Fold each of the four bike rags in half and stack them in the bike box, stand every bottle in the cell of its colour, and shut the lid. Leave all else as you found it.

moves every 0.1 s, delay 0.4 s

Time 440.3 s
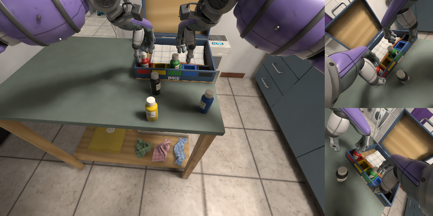C552 R520561359500600501471499596046t515516624i521578626m504578625r487578622e584531291 L485561358500600500455500411047t515484624i522423625m504422625r488422621e411526298 E505552

R512502478 L505502473
R511504478 L505503474e496498497
R511506477 L505505473e496497497
R511506478 L505506473
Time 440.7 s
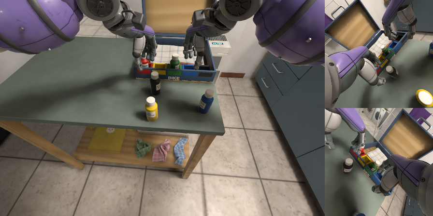C552 R525561349500600501470499596046t515516624i521578626m504578625r487578622e592532286 L487561347500600500455500411047t515484624i522423625m504422625r488422621e408527296 E505552

R512506478 L504506473
R511505479e515499485 L504505474
R511506479e515498484 L504505475
R509505481 L505505477
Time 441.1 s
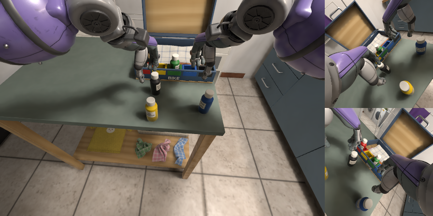C552 R529563340500600501471499596046t515516624i521578626m504578625r487578622e599534280 L489563335500600500455500411047t515484624i522423625m504422625r488422621e406526294 E505552

R508504485 L504504481
R506503490 L502503487
R503502493 L501502492
hold
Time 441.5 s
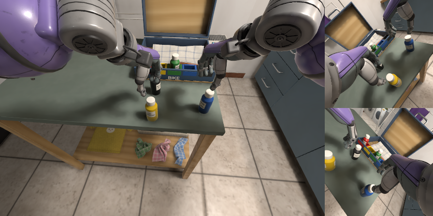C552 R534565331500600501471499596046t515516624i521578626m504578625r487578622e606534273 L491565324500600500455500411047t515484624i522423625m504422625r488422621e405527293 E505552

hold
hold
hold
R500501500t500502500i500498500m500497500r500497500 L500502500t500497500i499502500m500503500r500502500
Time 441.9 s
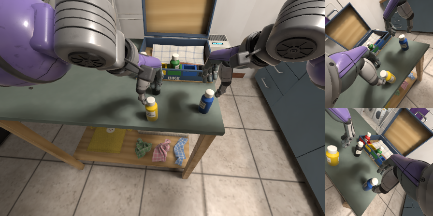C552 R536566326500600500470499596046t515516624i521578626m504578625r487578622e609535269 L492566319500600500455500411047t515484624i522423625m504422625r488422621e405528294 E505552

R500504500t500506500i500497500m500499500 L500504500t500496500m500501500
R500507500t500502500i500498500m500498500r500498500 L500507500t501491499i499504500m500502500r500502500
R500508500 L500508500t500498500i500501500
R501509500 L500509500t500502500
R501509501 L500510500
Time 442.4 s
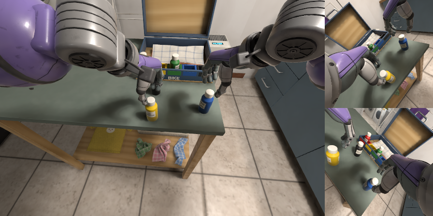C552 R536567326500600500470500596044t515517624i521577626m504576625r487577622e609535269 L492567319500600500455500411044t515483624i521424625m504423625r488423621e405528294 E505552

R500509501 L500509500
R500508500 L500508501t500501500
R500506500 L500506500
R500504500 L500504500
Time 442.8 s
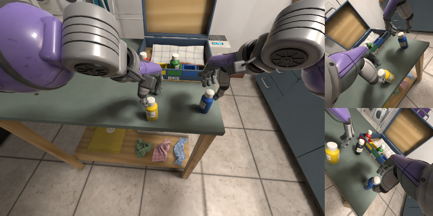C552 R536570326500600500470500596041t515519624i521575626m504575625r487576622e609536268 L492570319500600500455500411040t515480624i521425625m504424625r488424621e405530294 E505552

hold
R500501500
hold
hold
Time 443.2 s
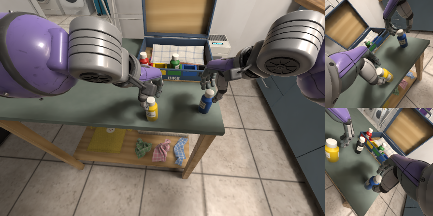C552 R536573327500600500470500596042t515519624i521575626m504575625r487576622e609538267 L492573319500600500455500411042t515482624i521425625m504424625r488424621e405532293 E505552

Rt500502500i500497500m500497500r500497500 Lt500498500i500502500m500502500r500502500
Rt500504500i500494500m500495500r500495500 Lt500495500i500505500m500505500r500505500
Rt500504500m500495500r500495500
Rt500504500i500494500m500495500r500495500 Lt500496500i500504500m500505500r500504500
Rt500504500i500494500m500495500r500495500 Lt500496500i500504500m500505500r500504500
Rt500504500i500494500m500495500r500495500 Lt500496500i500504500m500505500r500504500
Rt500504500i500494500m500495500r500495500 Lt500496500i500504500m500505500r500504500
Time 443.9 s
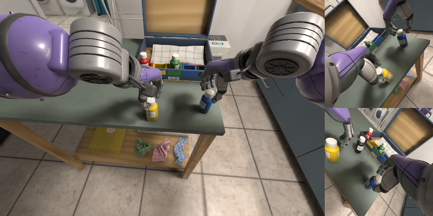C552 R536574327500600500470500596037t515520624i521573626m504573625r487573622e609538267 L492574319500600500455500411038t515480624i521427625m504426625r488426621e405532293 E505552

Rt500504500i500494500m500495500r500495500 Lt500496500i500505500m500505500r500504500
Rt500505500i500494500m500495500r500495500 Lt500496500i500505500m500505500r500504500
Rt500499500i500499500m500495500r500495500 Lt500496500i500505500m499500500r500504500
Rt500502500i500496499m500499500r500494500 Lt500499500i500501500m500501500r500506500
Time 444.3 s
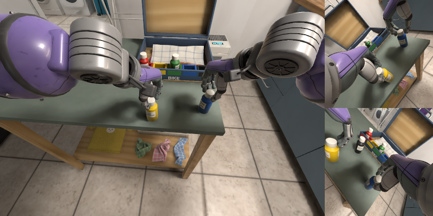C552 R536574327500600500470500596026t515525624i521565626m504566625r487567622e609538267 L492574319500600500455500411027t515475624i521432625m504433625r488431621e405532293 E505552

Rt500508498i500494498m500499499r500494500 Lt500493498i500502499m500502499r500506500
Rt501515496i500492497m500499498 Lt501488497i500505498m500504499r500504500
Rt501513497m500498499 Lt500489497m500503499
Rt501512497i499492498m500496499r500499500 Li500506498m500504498r500501500
